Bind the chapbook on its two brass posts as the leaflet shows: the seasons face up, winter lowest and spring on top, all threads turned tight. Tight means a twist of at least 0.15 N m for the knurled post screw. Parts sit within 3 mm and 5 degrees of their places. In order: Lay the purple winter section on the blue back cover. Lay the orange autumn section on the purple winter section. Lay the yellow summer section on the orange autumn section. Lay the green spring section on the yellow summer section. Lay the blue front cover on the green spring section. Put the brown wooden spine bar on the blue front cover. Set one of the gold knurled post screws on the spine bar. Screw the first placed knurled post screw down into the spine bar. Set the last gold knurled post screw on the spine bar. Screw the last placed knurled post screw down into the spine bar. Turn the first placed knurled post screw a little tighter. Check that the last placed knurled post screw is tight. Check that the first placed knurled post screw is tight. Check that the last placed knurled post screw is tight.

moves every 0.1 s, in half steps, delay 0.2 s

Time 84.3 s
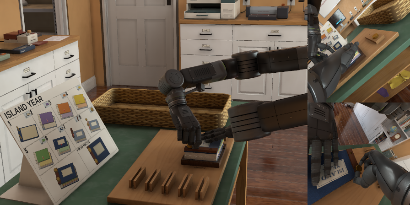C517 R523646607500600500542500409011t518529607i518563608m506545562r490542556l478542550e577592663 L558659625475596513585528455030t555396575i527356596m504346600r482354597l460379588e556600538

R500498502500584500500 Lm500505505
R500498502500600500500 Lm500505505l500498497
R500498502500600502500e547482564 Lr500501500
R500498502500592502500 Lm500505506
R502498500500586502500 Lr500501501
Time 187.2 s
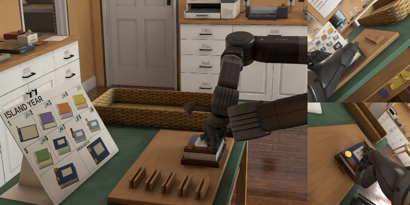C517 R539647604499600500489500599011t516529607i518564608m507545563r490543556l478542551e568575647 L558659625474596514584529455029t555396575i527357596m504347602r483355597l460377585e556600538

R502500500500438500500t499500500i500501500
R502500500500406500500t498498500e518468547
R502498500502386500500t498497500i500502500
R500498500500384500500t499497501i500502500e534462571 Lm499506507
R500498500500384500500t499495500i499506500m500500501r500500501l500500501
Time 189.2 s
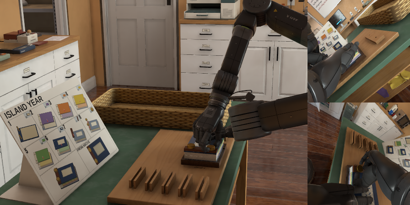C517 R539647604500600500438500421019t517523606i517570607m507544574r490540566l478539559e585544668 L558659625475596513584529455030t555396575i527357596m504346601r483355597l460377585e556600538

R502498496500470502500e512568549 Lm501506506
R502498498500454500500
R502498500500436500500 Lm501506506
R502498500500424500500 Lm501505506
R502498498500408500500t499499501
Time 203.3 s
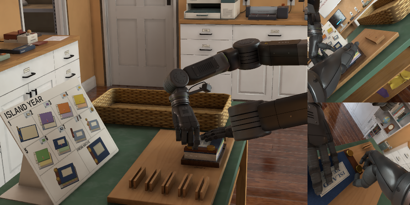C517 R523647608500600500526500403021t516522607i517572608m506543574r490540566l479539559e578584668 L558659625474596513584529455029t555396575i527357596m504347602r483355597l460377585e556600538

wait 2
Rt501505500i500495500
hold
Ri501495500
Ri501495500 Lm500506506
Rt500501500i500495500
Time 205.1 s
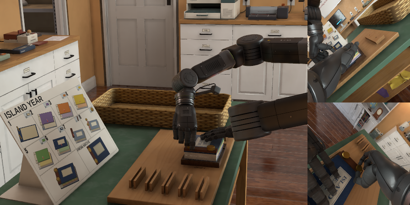C517 R523647608500600500488500401010t517529606i518564608m506543567r490540560l479540554e582581674 L558659625475596513584529455029t555396575i527357596m504347602r483355597l460377585e556600538

Rm500501498r500501498l500501498
hold
hold
R500500498502524500500m500501499r499502499e500470500
R500500498502548500500
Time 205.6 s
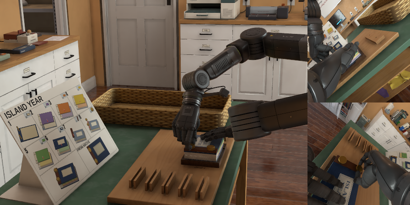C517 R523647608500600500464500407010t517529606i518564608m506544564r491541557l479541551e586577679 L558659625474596513584529455029t555396575i527357596m504347602r483355597l460377585e556600538

R500500498502560500500e497428490
R502500498500558500500 Lm500506506
R502500498500554500500e497462490
R502500498500550498500e502506504
R502500498498546498500e505534512
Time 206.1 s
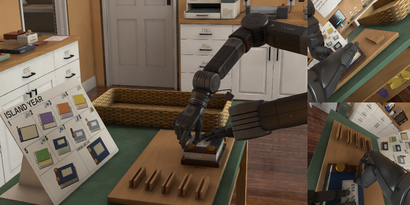C517 R523647608500600501431500428011t516529606i518564608m506545563r490542556l478541551e586564678 L558659625474596513584529455029t555396575i527357596m504347602r483355597l460377585e556600538

R500498498500530500500
hold
hold
R502500498500538500500e500536504
R502500498500574500500
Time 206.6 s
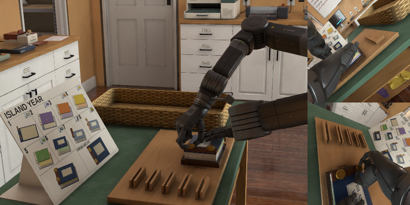C517 R523647608500600500415500447011t516529607i518564608m506545563r490542556l478541551e586567679 L558659625474596513584529455029t555396575i527357596m504347602r483355597l460377585e556600538

R502500500500596500500
R500498500500590500500
R500498498500562500500
hold
hold
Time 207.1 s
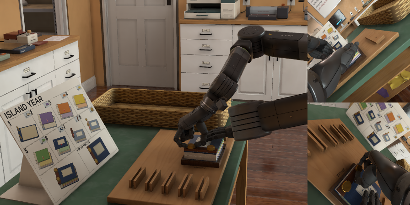C517 R524647608500600499400500505011t516529607i518564608m506545563r490542556l478541551e583575676 L558659625474596513584529455029t555396575i527357596m505347602r483355597l460377585e556600538

hold
Rt505521488r500501500
R500498500502520500500 Lm500505506
R500500500502556500500e473506462
R502500498500584500500
R502498498500594498500e458516431 Lm500505505
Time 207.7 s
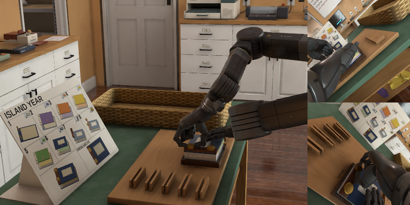C517 R524647609500600500401500514011t516529607i518564608m506545563r490543556l478541551e581576674 L558659625474596513584529455029t555396575i527357596m504347602r483355597l460377585e556600538

R502498498500576498500 Lm500504505
R502498500502544498500
Lm499505505
Lm499509509
Rt510521488 Lm499508508
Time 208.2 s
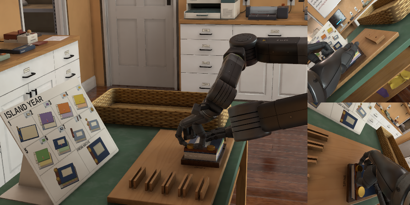C517 R523647608500600500426500568010t512530606i519564608m506545563r490543556l478541551e574579661 L558659625475596513584529455030t555396575i527357596m505346602r483355597l460377585e556600538

R502498502500500500500t508516492i502483490 Lm499505505
R502500502500492500500t503506497i500493497
R502500500500476500500t500499500i500501500
R500500500500440500500t499498500e524486542
R500500500500408500500t499498500i501502500 Lm499505505
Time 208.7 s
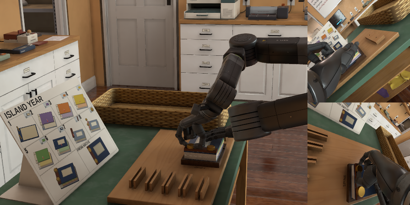C517 R524647608500600500425500566010t512530607i519564608m506545563r490543556l478541551e574579662 L558659625474596514584529455029t555396575i527357596m505347602r483355597l460377585e556600538

R500498500500390500500t499497500i500503500e550478576
R500498500500388500500t499495501i499506500m500499502r500499501l500499501
R500496498500394500500t502494501i498506500m500499505r500500503l501498503
R502498496500404500500t504497499m500498507r500499504l500498505e529464532
R502498496498414500500t505500499m500499507r500499503 Lm500506506
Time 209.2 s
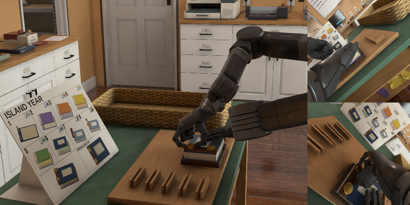C517 R523647609501600501400501499016t512525607i519568608m506545564r490543556l478541551e583575676 L558659625475596513584529455030t555396575i527357596m504346601r483355597l460377585e556600538

R502496498498426500500i499500500m500500506r500497504
R500496498498438500500i499499500r500498504l501500502 Lm500506506
R498496496498444502500r500498503 Lm499507507
R498496496498442502500i500499500m500500501r500500502l501500502e500542504 Lm499506506
R500498496500434500500r500500502l500500502e505576508
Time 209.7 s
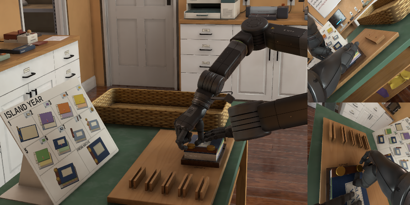C517 R524647609501600501424501434020t517523606i517571608m506544573r490540563l478539556e587567679 L558659625475596513584529455029t555396575i527357596m504347601r483355597l460377585e556600538

R504498498500430500500e500590498 Lm500505506
R504498498498430500500r500501501e495584486
R502496498498442500500l500500501 Lm500506507
R502498496500458500500
R502498496500478502500
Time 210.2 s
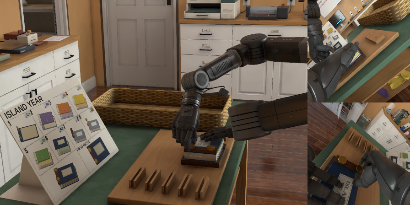C517 R523647608500600500470500405019t517523606i517570608m506544574r490540566l478539559e587583679 L558659625475596513584529455030t555396575i527357596m504347602r483355597l460377585e556600538

R502498498
hold
R502498500502500500500
R500498498
hold
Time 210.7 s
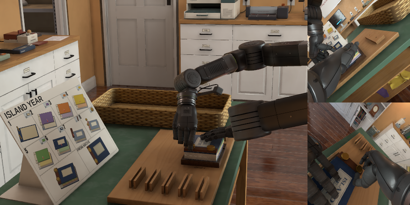C517 R523647608500600499489499401019t517523606i517570608m506544574r490540566l478539560e585587676 L558659625474596513584529455029t555396575i527357596m504347602r483355597l460377585e556600538

hold
hold
R502498500t500501500i500499500
Rt501505500i501495500
hold
Ri501495500
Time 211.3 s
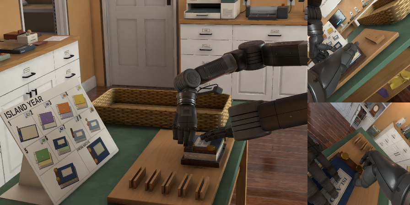C517 R523647608500600500489500401019t517523606i517570608m506544574r490540566l478539560e584586676 L558659625474596513584529455029t555396575i527357596m504347602r483355597l460377585e556600538

Rt500502500i500495500
Rt499497500i500495500
Rt500503498i501495497m500500499l501500499
Rt501514494i503487492m500500497r500500497l501500498
R502498500t502523489i504481487l501500497
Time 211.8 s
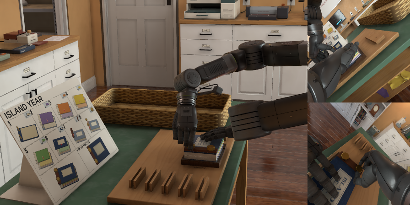C517 R523647608500600500489500401013t517526607i518564608m506543574r490540566l478539560e585586676 L558659625474596513584529455029t555396575i527357596m504347602r483355597l460377585e556600538

R502498500500524500500t502522489i504480487m500500497r500500497 Lm499506507
R502498500500558500500i503479488m500500497r500500497l501500497
R502498500500578500500t503519491i503481490m500500497r500500497e525464534
R500498500500578500500t505516493i502483492m500500497r500500497l500500498 Lm499505506
R500498500500566500500t508519490i502481489m500500497r500500497l500500498 Lm500505505
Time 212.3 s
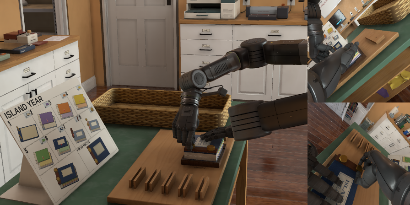C517 R523647608500600500465500406010t513529606i520564608m506544569r490540562l479539556e587585679 L558659625474596513584529455030t555396575i527357596m504347602r483355597l460377585e556600538

R502498498498540500500t509521489i504479487m500500497l500500498
R504498498500516500500t509523487i504477485m500500497r500501498l500501498 Lm500505506
Rt510523487m500500497r500501498
Rm500501498l500501499
Rt510523486r499501499l500501499 Lm500504504
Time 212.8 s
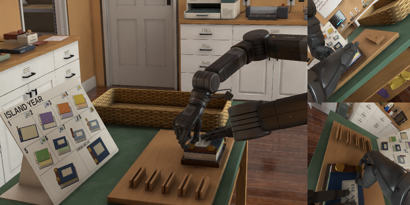C517 R523647608500600500433500425009t511530607i518563608m506544565r490541558l479540552e589579682 L558658625474596514584529455029t555396575i527357596m504347603r483355597l460377585e556600538

R504500498500514500500
R504500498502536500500 Lm500504504
R504500498502552500500t511523486m500501499r500502499l500501499 Lm500504503
R506500496500558500500 Lm500504502
R506500496500544500500 Lm500503502
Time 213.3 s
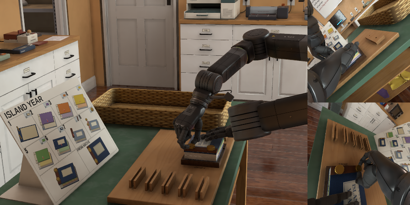C517 R523647609500600500423500436009t511530607i518563608m506545563r490542557l478541551e589578683 L558658625474596514584530455029t555396575i527357596m504348604r483355597l460377585e556600538

R505500494500524500500 Lm500502501
Lm500503502
Rt513523486i505479486 Lm500505503
R505500492
Rt509517492i503484491 Li499501501m501505504
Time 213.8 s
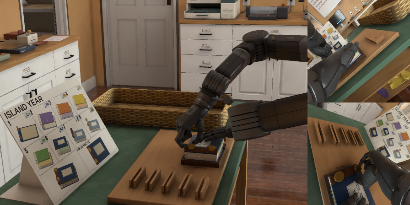C517 R523647609500600500410500457008t511531607i518563608m506546562r490543556l478542551e589579682 L558659625475596513585529455030t555396575i527357596m504346600r483355597l460377585e556600538

R505500490500494500500t502505498i501495498 Li499501502m501504504
R505500490500486500500t499499500i500501500
R507500489502474500500t499498500e498488498 Lm501504505
R505500492502466500500t500497500i500502500 Li500500501r499501501
R502498494500462500500t500497501i500502500 Lm501504506
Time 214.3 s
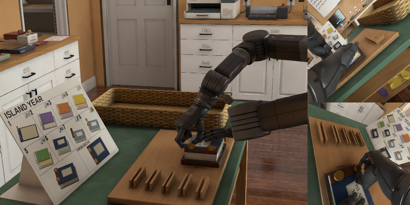C517 R523647609500600500414500449010t510530607i517564608m506546562r490543556l478542551e589578682 L558659625475596513585528455029t555396575i527357597m504347600r483355597l460377585e556600538

R500496498500462500500t501494500i500506499m500499502r500499502l500499501 Li500499500
R500488500500464502500t504492501i499507499m500499506r500498504l500499503 Li499503503
R504482498500466500500t505494499r500497505l501498506 Lm500505506
R518474495500464500500t504499499i499502500m500500506r500499506l500499504 Li500500499m500505506
R537470487500454500500m500500506l500500502 Lm500505506
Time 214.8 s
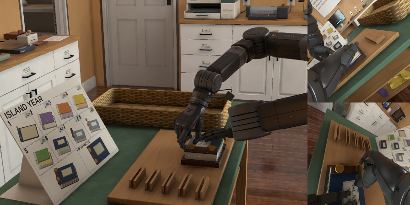C517 R523646608500600500432500427021t513522608i517571607m506544566r490542559l478541553e589577682 L558659625475596513585529455029t555396575i527357598m505347601r482355598l460377585e556600538

R559480483500436500500t501501499m500499505r500501503l500500502 Li500498497r501500500
R569492480500426500500t501501500r500500502e504516504 Lm500504505
R561508481500434500500m500500502r500500502 Li500498497
R541516485500454500500m500500501l501500502 Li500499496m501504505
R521524492500476498500r500499501 Lm501504504
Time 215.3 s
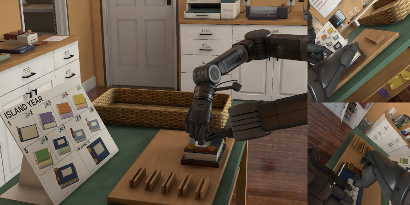C517 R535642605499600500474500403021t516522606i517572608m506543573r490541564l478540557e591578684 L558659625474596514584529455029t555396575i526357598m504347602r483356598l460377585e556600538

R508522497 Li501499497m501503504
R504516500l500499501 Li500500501m500504504
R502508498 Li500500502m500503504
Lm501505506
Lm501504505
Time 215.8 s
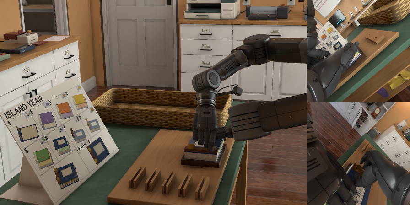C517 R539647604500600500490500401020t516523606i517572608m506544574r490540566l479539559e590583683 L558659625475596513585529455030t555396575i527356596m504346601r483355597l460377585e556600538

Rt501499500 Lm501507507
Lm501504504
Lm501507506
Rt500501500i500498500 Lm501503503
Rt500504499i501495499m500500498r500501498l501501498 Lm501504504
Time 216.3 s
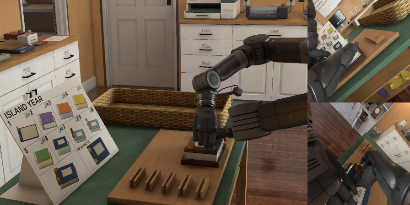C517 R539647604500600500489500401020t517523606i517572608m506544574r490540566l478539560e590583683 L558659625474596513584529455030t555396575i527356597m504346602r483355598l460377585e556600538

Rt501504500i501495500m500499500r500501500l501500500
Rt501504500i501495500m500500501r500500501
Ri500496501m500500501l500500501
R502498498t500502500i500495500 Lr499500500
Rt500502500i499500500 Lm500505505
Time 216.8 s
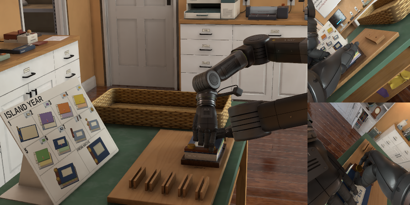C517 R539647604500600500489500401013t517527606i518566608m506543574r490540566l479539559e590583683 L558659625475596513585529455030t555396575i527356597m505346601r483355597l460377585e556600538

Rt500503499i501495498m500500499r500500499
Rt501512495i503487493m500500497r500500497l500500498
Rt502520490i504479488 Lm500506506
R502498498502518500500t502521489i504478486m500500497r500500497l501500497
R502498500502546500500t502523488i504476486m500500497r500500497 Lm500506507
R504498500500566500500m500500497r500500497l501501498
R502500500500572500500m500500497r500500497l500500498
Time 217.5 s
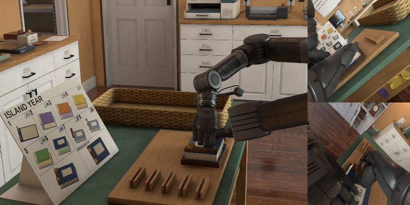C517 R539647604500600500482500402010t517529606i519564608m506543571r490540563l479539557e590582683 L558659625475596513584529455030t555396575i527356597m504347601r482355597l460377585e556600538

R502500500500572500500t507524487i504476485m500500497r500500497l500500498e515500513 Lm500505506
R500500500500556500500
Rt509524486m500500497r500501497l500501498
hold
hold
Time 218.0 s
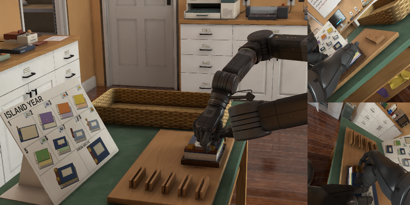C517 R539647603500600500434500425009t512529607i519563609m506543566r491540559l479540554e594580687 L558659625475596513584529455030t555396575i527356597m504346602r482355597l460377585e556600538

R500500500502488500500t507518492i502483490l500500499
R500500500502474500500t502505498i500494498r500500501l500499500 Lm500505505
R500500500500462500500t499499500i500501500m500500501l500500501
R500500500500456500500t499498500
R500500498500448500500t498497500i500502500 Lm500505506
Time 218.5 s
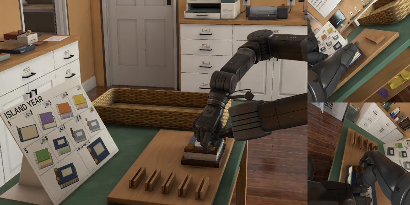C517 R539647604500600500443500418010t513529607i518564609m506543564r491541558l478540552e594580686 L558659625475596513584529455030t555396575i527356597m504346602r482355597l460377585e556600538

R502500498500444500500t499497500i500502500
R502498496500450500500t500495500i499506499m500500502r500499501l500499501
R502496496498460502500t503497500i499506499m500500505r500499504l500500502 Lm500505505
R502496496498476502500t504498500i499504499m500500506l500500502 Lm500506506
Ri499500500m500500506r500499503l500500502
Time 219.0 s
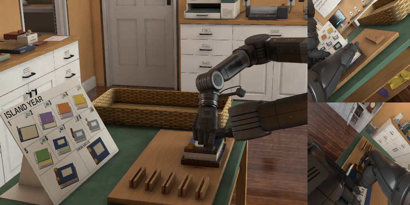C517 R539647604500600500482500402017t512524607i518569608m506543566r491540559l478540554e591583684 L558659625475596513584529455030t555396575i527356597m504346602r482355597l460377585e556600538

Rt502500500r500500502
Ri500499500r500500502l500500502
Rm500500501r499501503l501499504
Rt502505500i501495500m500500501
hold
Ri500495500
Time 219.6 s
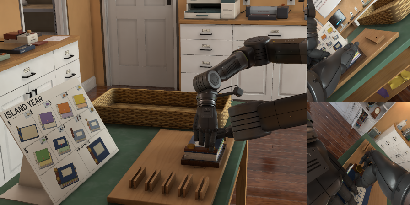C517 R539647604500600499489499401019t516523607i517571608m506543574r490540565l479539559e591584683 L558659625474596513584529455030t555396575i527356597m504347602r482355597l460377585e556600538

Ri500495500
Rt499497500i500495500
Rt500501498i501496498
Rt501511494i502488493m500500498r500500498l500500498
Rt502521490i504481488m500500497r500500497
